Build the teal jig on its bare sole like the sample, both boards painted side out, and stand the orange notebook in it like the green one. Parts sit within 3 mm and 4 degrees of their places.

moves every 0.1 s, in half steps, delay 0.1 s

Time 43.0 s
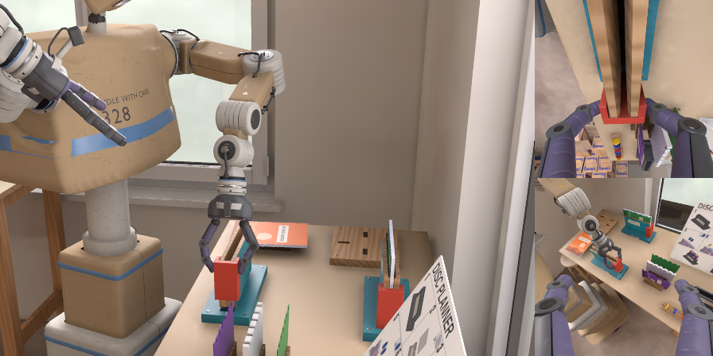C518 R435557505562567541541517411126t500426646i500574647e333520494 L478646551495594466599500485042t500529646i500470646e496558623

L500514504
L500514504
L500516504
L498510504
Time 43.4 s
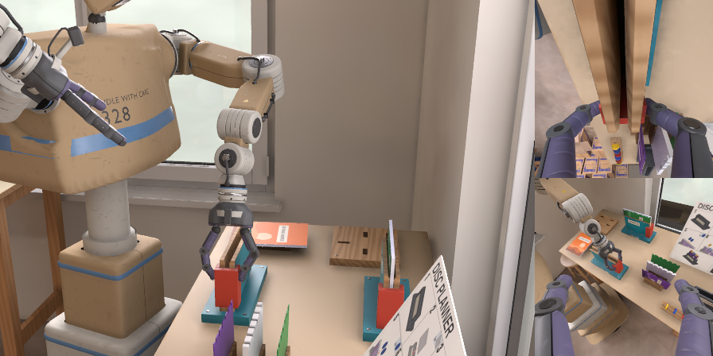C518 R435557505562567541541517411126t500426646i500574647e333520494 L478650551494594466599501485042t500529646i500470646e496561623

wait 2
Lt500480493i500529490
L498496502t500493498i500510498
Lt500501500i500499500
Lt500503500i500497500
Lt500505500i500495500
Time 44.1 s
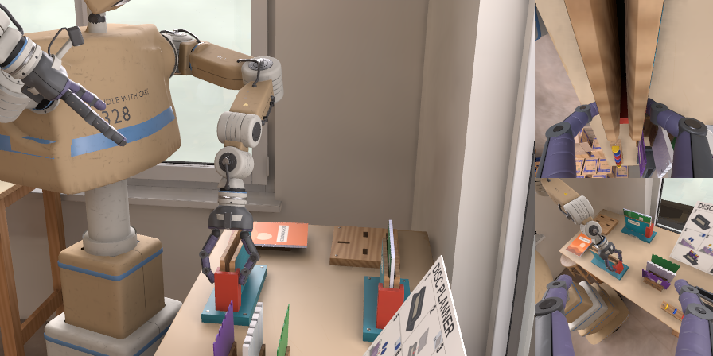C518 R435557505562567541541517411126t500426646i500574647e333520494 L478650551494594466599501485046t500531646i500469647e496561623

Lt500505500i500495500
Lt500504500i500497500
L500492504t500502500
L500482504
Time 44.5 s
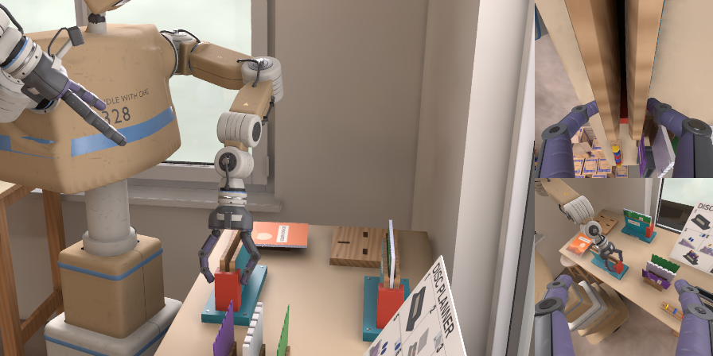C518 R435557505562567541541517411126t500426646i500574647e333520494 L478650551494594466599501485055t500536646i500464646e496561623

L500466502e502474498
L498448502e504460502
L500426508498498502500
L507400518496494504500
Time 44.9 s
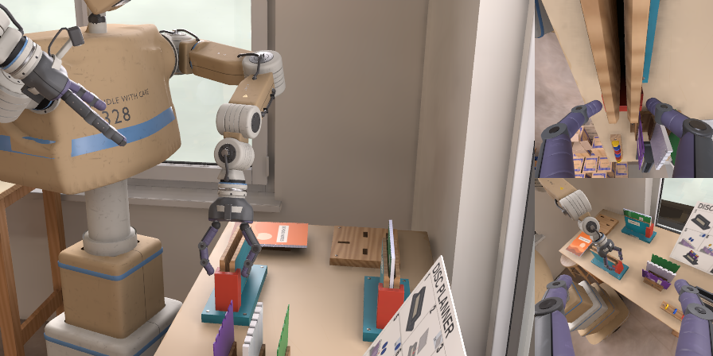C518 R435557505562567541541517411126t500426646i500574647e333520494 L478642551494594466599501485055t500536646i500464646e497554624

L520404543492482512500t500490500i500511500
L539440582485462523500t500488500i500512500
L557478614479448531500t500492500i500508500
L561498626475444535500t500494499i500509498e552548690
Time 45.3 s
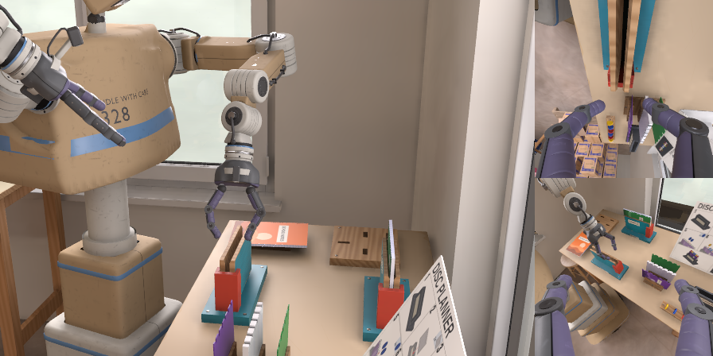C518 R435557505562567541541517411126t500426646i500574647e334520494 L484627562492590457599511504038t500527646i500473647e509551648

L559504626475444535500t500497500i500503500e524546699
L555506624475446535500t500493498i500510497e492546696
L553508622477448533500t500499501i500500501e466538688
L553512626479452531500
